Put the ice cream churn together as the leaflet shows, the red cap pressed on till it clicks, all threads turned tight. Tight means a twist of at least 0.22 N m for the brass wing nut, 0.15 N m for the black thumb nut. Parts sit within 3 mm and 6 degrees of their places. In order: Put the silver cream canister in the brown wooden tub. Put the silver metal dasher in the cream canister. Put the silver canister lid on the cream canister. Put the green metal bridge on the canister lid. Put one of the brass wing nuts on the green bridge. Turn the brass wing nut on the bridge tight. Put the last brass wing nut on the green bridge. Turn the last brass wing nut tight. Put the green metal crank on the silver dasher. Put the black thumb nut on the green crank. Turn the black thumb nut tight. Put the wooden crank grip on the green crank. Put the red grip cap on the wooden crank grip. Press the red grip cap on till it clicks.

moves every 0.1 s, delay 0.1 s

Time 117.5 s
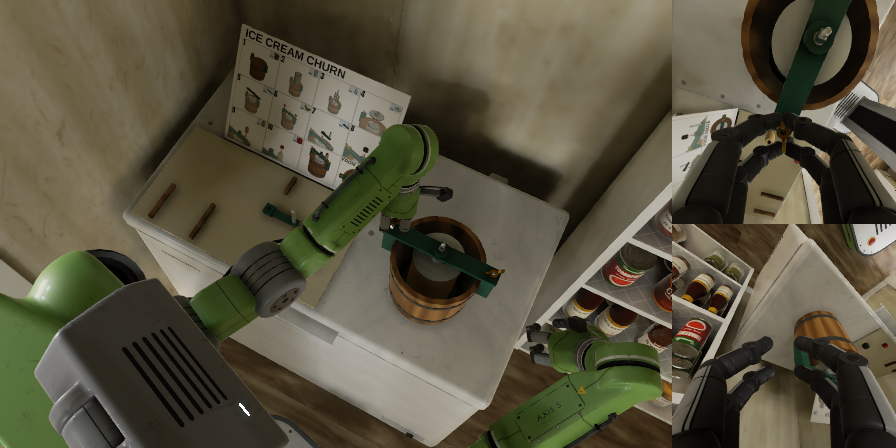C565 R591774326491589544402500479022t518481647i518519647m482519647r482481647e536748261 L525780385500600500485500401000t519504646i518492645m482494645r482507645e469745340

hold
hold
L498499500
hold
Le497481498
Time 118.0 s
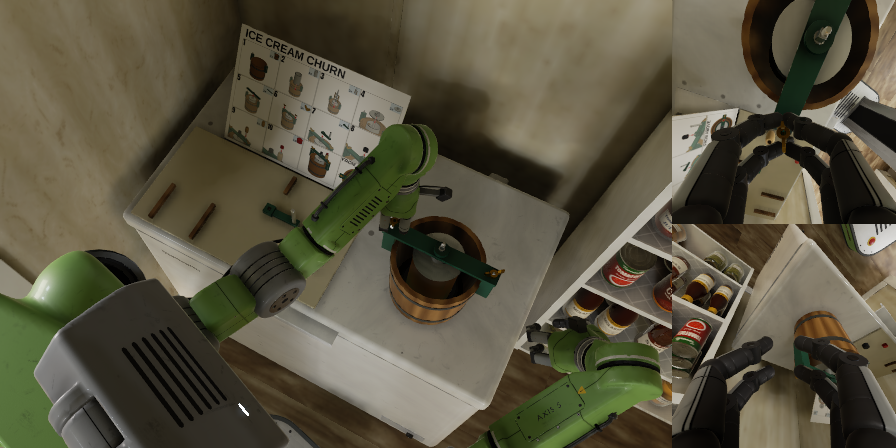C565 R591774326491589544402500479022t518481647i518519647m482519647r482481647e536748261 L525780385500600500485500401000t519504646i518492645m482494645r482507645e469745340

L498499500
hold
L499502500
L498506499
L498509499500499500500
L498509499e500505500
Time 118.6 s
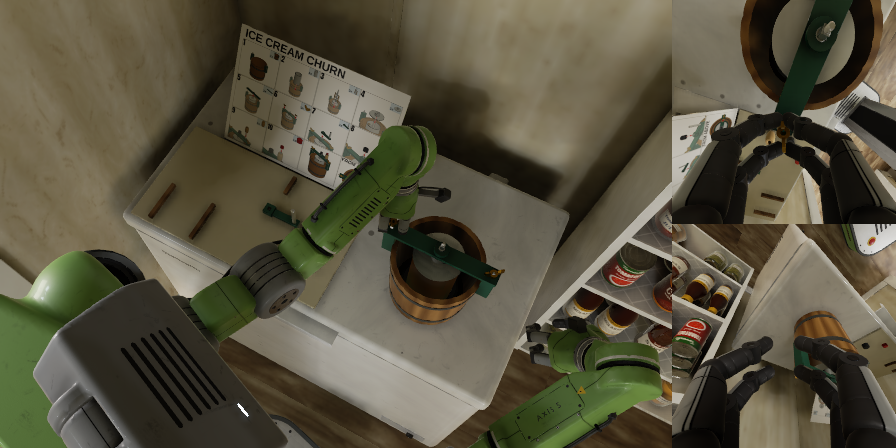C565 R591774326491589544402500479022t518481647i518519647m482519647r482481647e536748261 L525782385500600500485500401000t519504646i518492645m482494645r482507645e469746340

L498507500e501503500
hold
hold
L499500500
hold
L499500500500513500500
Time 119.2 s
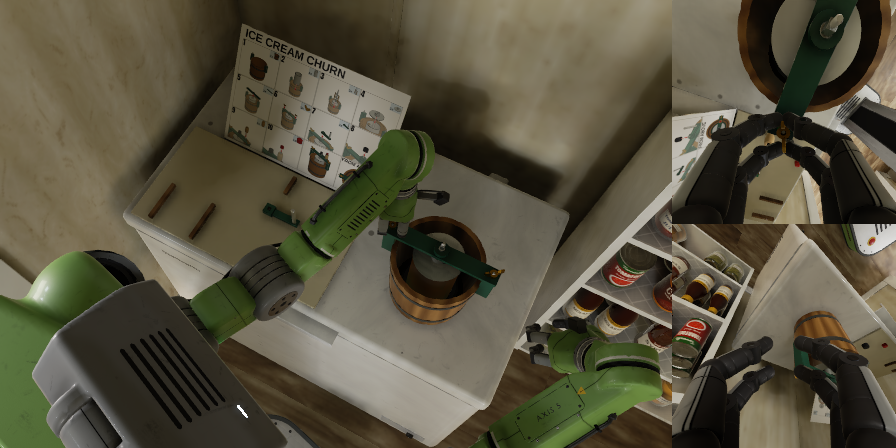C565 R591774326491589545402500479022t518481647i518519647m482519647r482481647e536748261 L525784385500600500486500401000t519505646i518492645m482494645r482507645e468748339

L499500500500535500500
L499500500500552500500t499470479r500459468
L499500500500557500500
L499500500500558500500
L499500500501558500500
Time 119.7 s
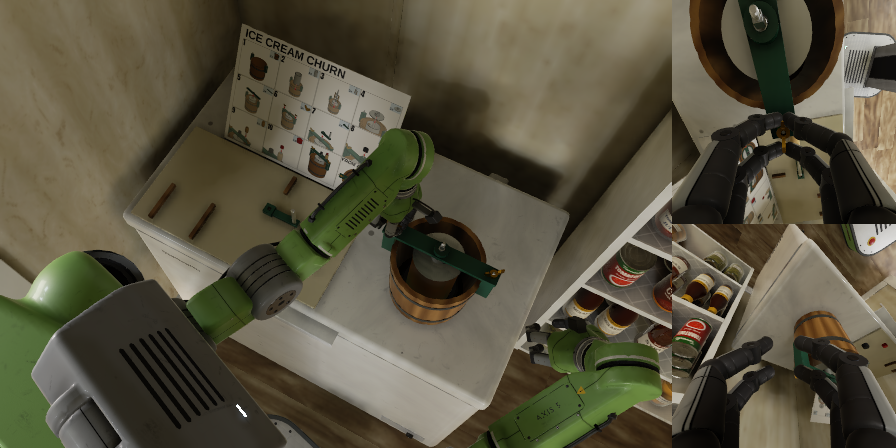C565 R591774326491589544402500479022t518481647i518519647m482519647r482481647e536748261 L525784385500600500429500430000t519505646i518492645m482494645r482507645e468745339

L499500500501558500500
L499500500500558500500
L499500500500557500500
L499500500500557500500
L499500500500558500500
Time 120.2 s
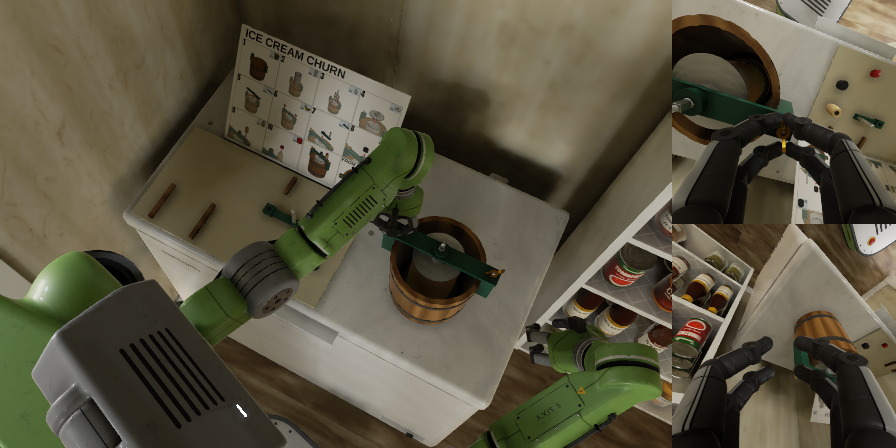C565 R591774326491589544402500479022t518481647i518519647m482519647r482481647e536748261 L525784386500600500404500528000t518504646i518492645m482494645r482507645e467741338

L499500500500558500500
L499500500501558500500
L499500500501558500500
L499500500500557500500
L499500500500557500500
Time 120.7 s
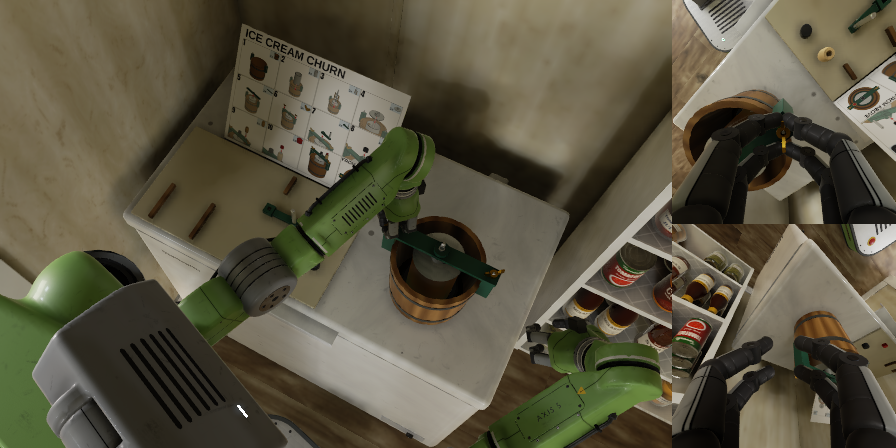C565 R591774326491589545402500479022t518481647i518519647m482519647r482481647e536748261 L525785386500600500479500598000t518504646i518492645m482494645r482507645e466736337

L499500500500558499500
L499500500500558499500e500496500
L499500500500557500500e501500501
L499500500500557500500
L499500500500558500500e500499500
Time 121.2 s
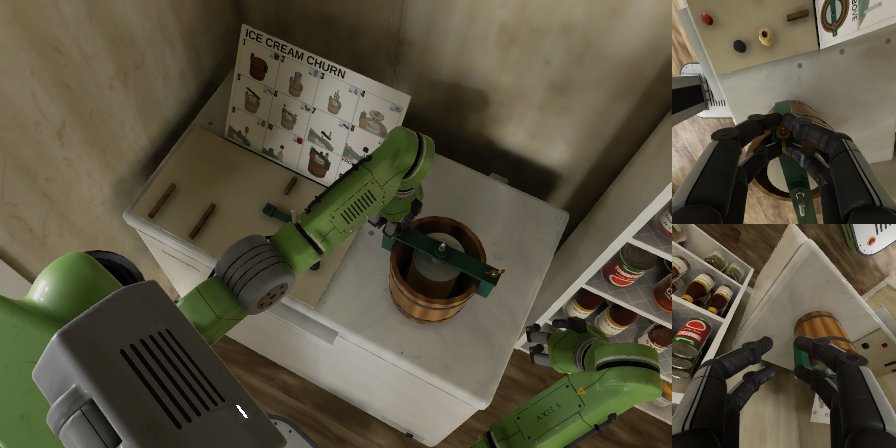C565 R591774326491589545402500479022t518481647i518519647m482519647r482481647e536748261 L525785386500600500575500567000t518504646i518491645m482494645r482507645e466733337

Re501500501 L499500500500558500500e501504501
L499500500500558500500
L499500500500558500500
L499500500500550499500t500484492i500524488m500523487r500477487
L499500500499537499500t501500500i500501500m500501500r500499500
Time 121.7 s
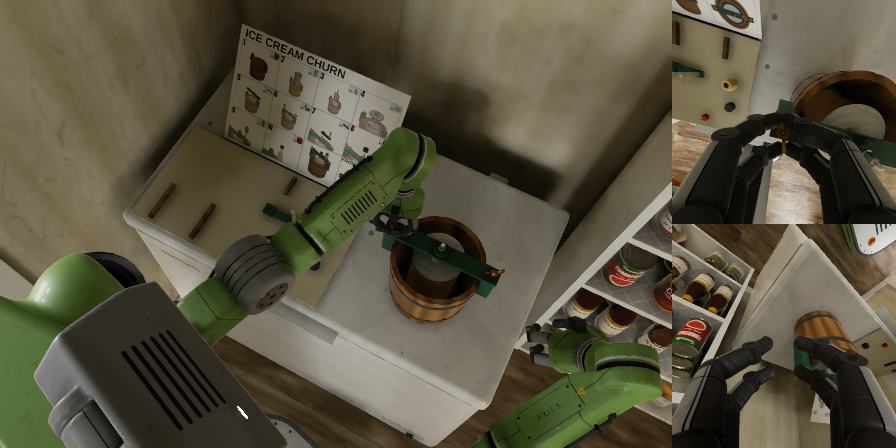C565 R591774326491589545402500479022t518481647i518519647m482519647r482481647e536748261 L525785385499600501594501467000t518504646i518492645m482494645r482507645e466731337

L499497500499516500500t500501500i500499500m500499500r500501500
L499491500500492500500t500501500i500499500m500499500r500501500
L499487500500469500500t499501499i500499499m500499499r500501499
L499485499500452500500t500501499i500498499m500499499r500502499
L498489499500443500500t500508499i500494500m500494499r500506500
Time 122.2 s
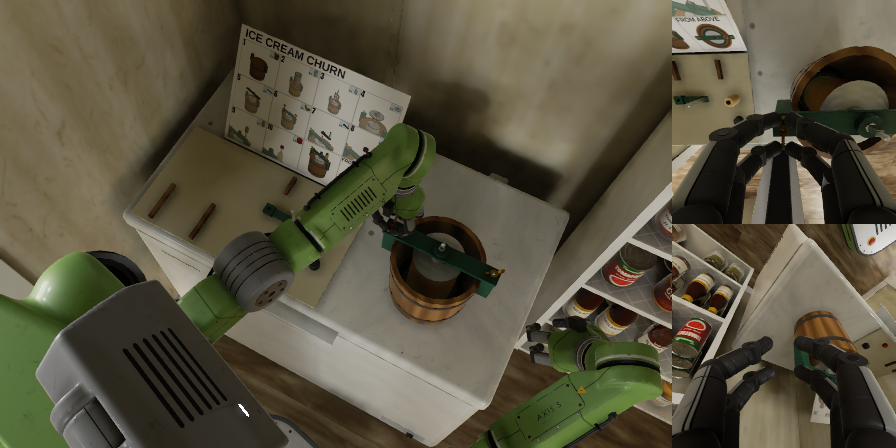C565 R591774326491589544402500479022t518481647i518519647m482519647r482481647e536748261 L525782386500600500590500456002t519508647i518490646m482491646r482509645e466729337

L498493499500440500500t500508501i500495501m500493501r500505501
L498497500500439500500r500504501
L499499500500439500500r500502501
L499500500500439500500t500501500
L499500500500439500500r500501501
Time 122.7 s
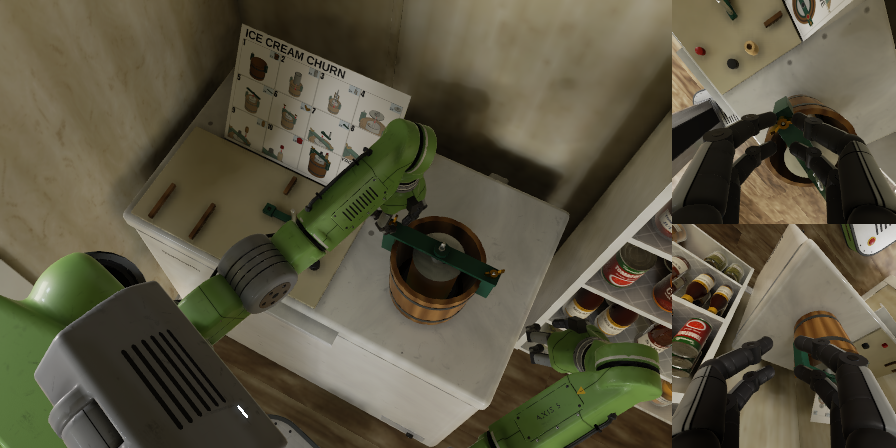C565 R591774326491589545402500479022t518481647i518519647m482519647r482481647e536748261 L525778386500600500580500560015t518515647i518485646m482485646r482515646e467734338

L498499500500439500500
L498499499500439500500r500501500e503503503
L498499499500439500500
L498500499500439500500e502501502
L498502499499439500500e502500501
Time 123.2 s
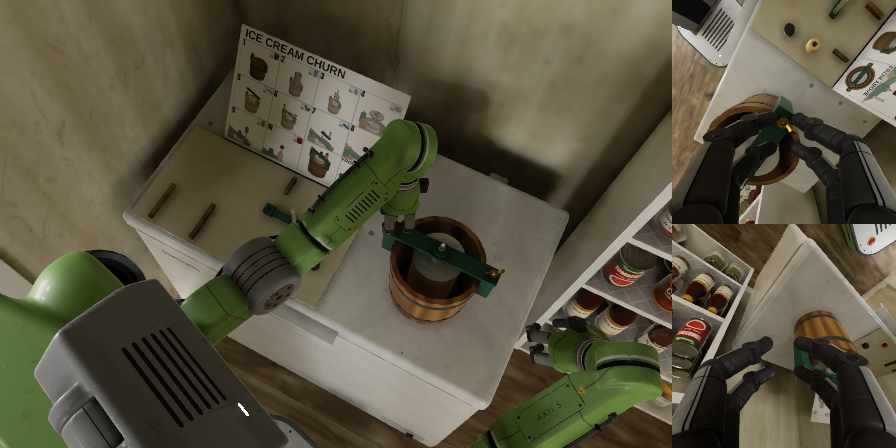C565 R591774326491589545402500479022t518481647i518519647m482519647r482481647e536748261 L525778386500600501480499598015t518516646i518484646m482485646r482516647e468739339

L499504500500439500500e501501501
L499509500500453500500t500495500i500504500m500505500r500495500e500505500
L499514499500477499500e498507500
L498513499500506500500i500504500e498505499
L498506499500532500500t500495500i500505500m500505500r500495500
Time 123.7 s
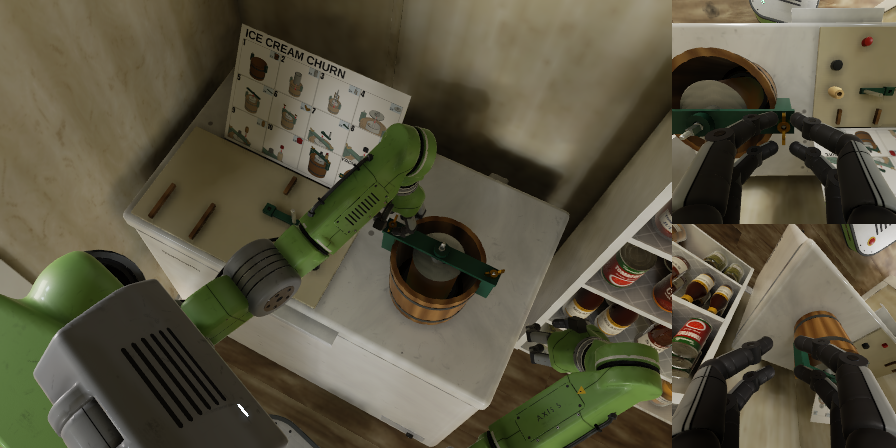C565 R591774326491589544402500479022t518481647i518519647m482519647r482481647e536748261 L525783386500600500412500548010t518512646i518487646m482487647r482513647e467740338

L499501499500548500500t500495500m500505500r500495500
L499500499500554500500i500499500m500505500r500499500
L499499499500554500500t500496500i500499500m500505500r500501500
L499499499500554499500t500489494i500519491m500517491r500481491
L498500500500554499500t500478486i500536478m500531478r500464477
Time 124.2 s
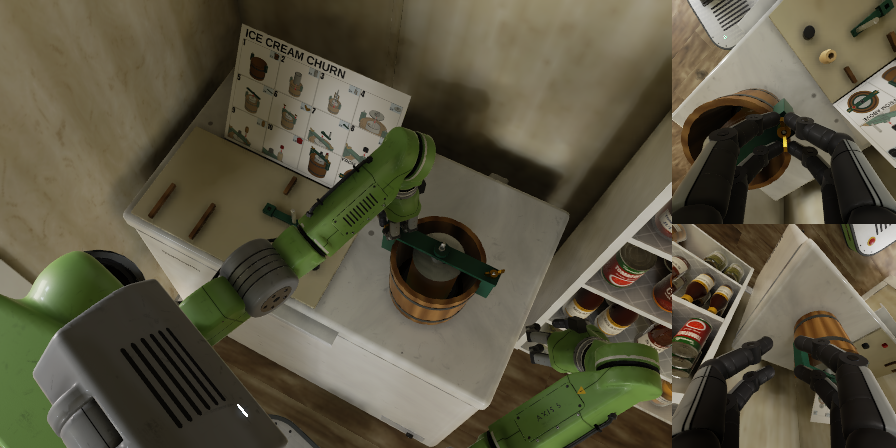C565 R591774326491589544402500479022t518481647i518519647m482519647r482481647e536748261 L525784386500600500474500596003t518506647i518487647m482493647r482512647e466737338

L498500500500554500500t500471479i500546466m500540466r500454465
L498499500500554500500i500543468
L498498500500554500500r500457467
L498498500500553500500t500473480r500458468
Re501499501 L498498500501554499500e501500501
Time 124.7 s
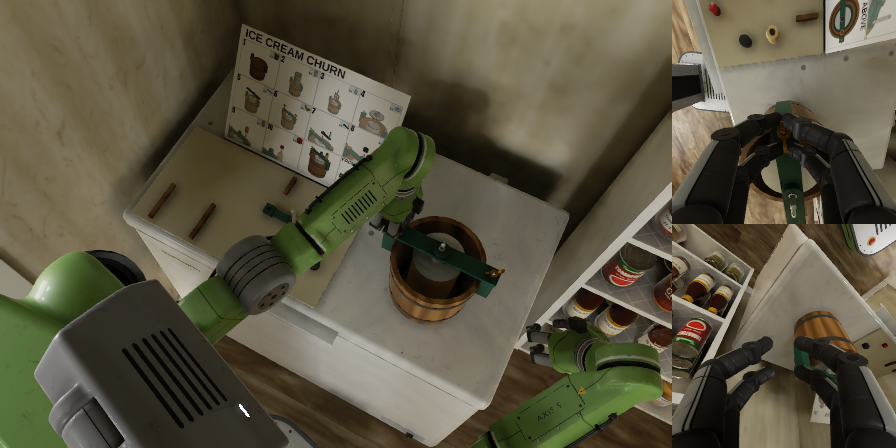C565 R591774326491589545402500479022t518481647i518519647m482519647r482481647e536748261 L525785385500600500567501575000t518504645i518491646m482495645r482509646e466733337

L498498500500554499500
L498498500500554500500
L499498500500554500500
L499498500500554499500
L499498500500547499500t500485492i500524487m500523487r500476487
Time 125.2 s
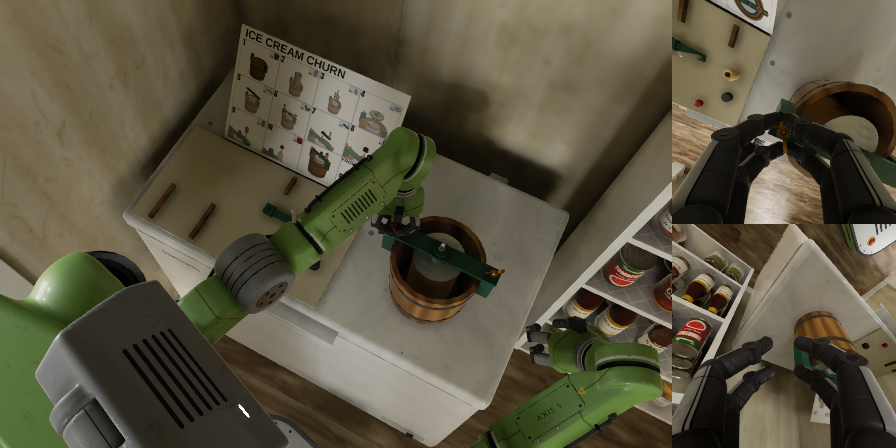C565 R591774326491589544402500479022t518481647i518519647m482519647r482481647e535748261 L525785385499600500599501485000t519504645i518491646m482495645r482509646e466730337

L499498501500535499500t500501500i500501500m500501500r500499500
L499495500500515500500i500499500m500499500r500501500
L499491500500492500500t500501500i500499500m500499500r500501500
L499487500500470500500t500501499i500499499m500499499r500501499
L498487500500452500500t500501499i500498499m500499499r500502499
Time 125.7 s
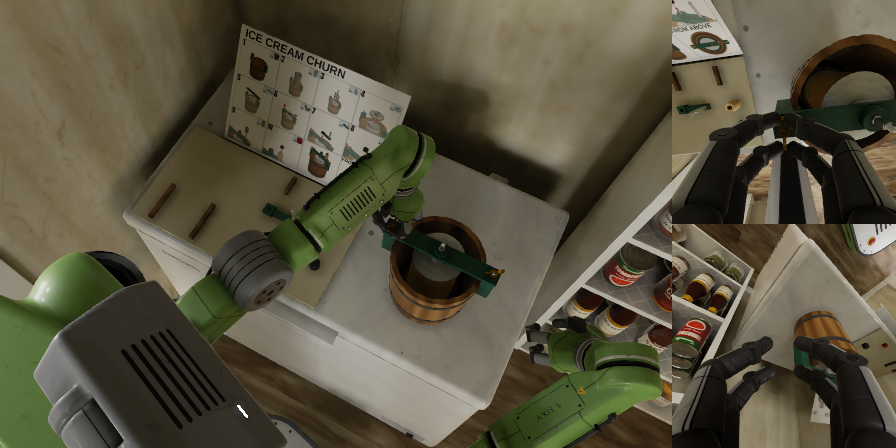C565 R591774326491589544402500479022t518481647i518519647m482519647r482481647e536748261 L525783386500600500583500444002t519507646i518489646m482492647r482511647e465727337

L498490499500442500500t500507500i500495500m500493499r500505500
L498494499500439500500m500492501
L499497499500439500500t500507502i500497501m500493501
L499499499500439500500
L499500499500439500500
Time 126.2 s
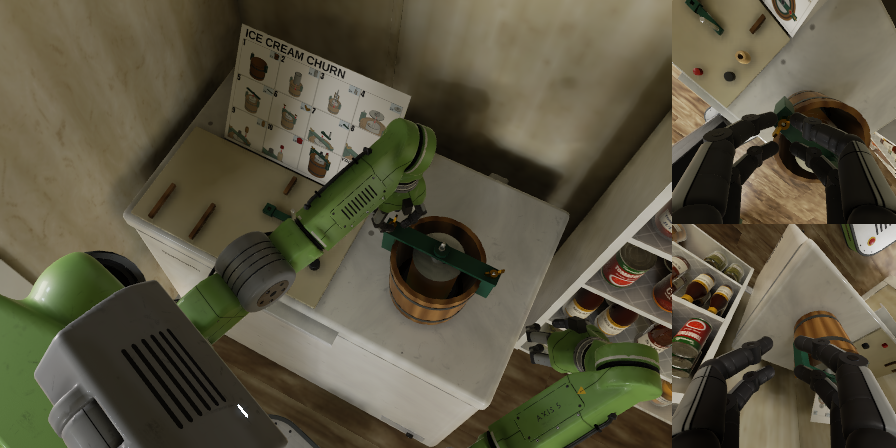C565 R591774326491589545402500479022t518481647i518519647m482519647r482481647e535748261 L525779386500600500591500540013t519514646i518485646m482486646r482515646e466731337

L499500499500439500500
L499499499500439500500
L498499499500439500500
L498500500500439500500e502505503
L499500500499440500500
